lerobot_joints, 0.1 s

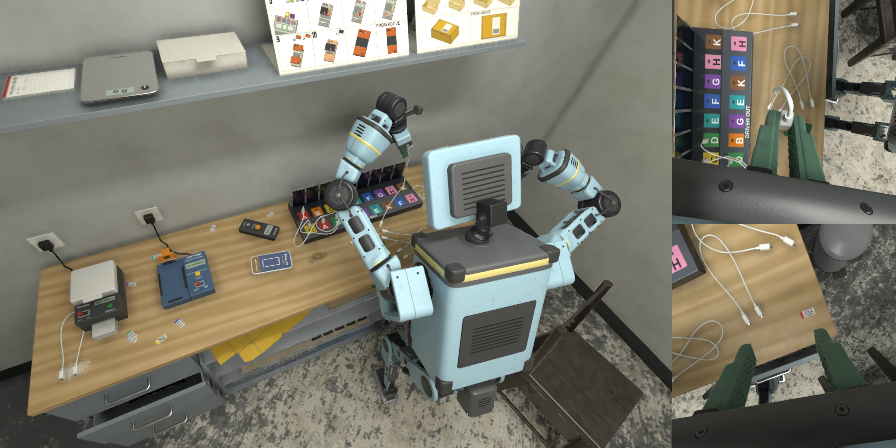R joints 149 70 -89 120 103 -100 51, 433 -339 1106, 27 1 -96, 0 -100 -1, 56. L joints 144 26 -64 73 120 -110 -25, 482 111 1285, -1 -42 -91, -100 0 1, 10. Torso joints 386. Base. Camera -341 614 2036, 59 -20 -78, -24 -97 6
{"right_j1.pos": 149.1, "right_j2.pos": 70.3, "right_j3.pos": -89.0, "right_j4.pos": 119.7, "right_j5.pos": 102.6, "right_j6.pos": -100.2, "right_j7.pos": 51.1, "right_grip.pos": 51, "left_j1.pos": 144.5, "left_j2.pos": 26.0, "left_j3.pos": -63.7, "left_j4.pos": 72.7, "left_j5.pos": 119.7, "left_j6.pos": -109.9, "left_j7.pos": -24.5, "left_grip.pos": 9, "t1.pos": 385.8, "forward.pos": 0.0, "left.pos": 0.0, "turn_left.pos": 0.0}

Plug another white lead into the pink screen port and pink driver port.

{"right_j1.pos": 149.1, "right_j2.pos": 70.0, "right_j3.pos": -88.8, "right_j4.pos": 120.3, "right_j5.pos": 103.0, "right_j6.pos": -99.8, "right_j7.pos": 51.2, "right_grip.pos": 51, "left_j1.pos": 146.1, "left_j2.pos": 25.6, "left_j3.pos": -65.5, "left_j4.pos": 72.2, "left_j5.pos": 121.1, "left_j6.pos": -109.0, "left_j7.pos": -24.5, "left_grip.pos": 0, "t1.pos": 384.6, "forward.pos": 0.0, "left.pos": 0.0, "turn_left.pos": 0.0}
